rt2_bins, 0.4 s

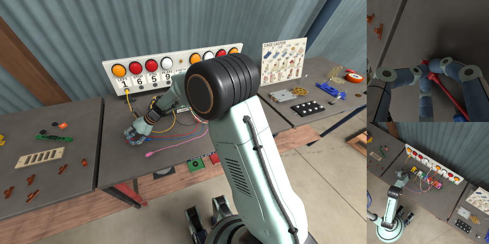R 471 325 21, 0 74 -67, 0 -67 -74, 4, tips 0 -6 142, 12 3 145, -11 3 145. Base. Head -18 50. Camera 55 186 567, 61 -20 -76, -31 -95 0

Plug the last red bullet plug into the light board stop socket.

0 143 115 181 120 102 91 227 128 127 129 127 129 128 128 128 128 128 128 128 128 128
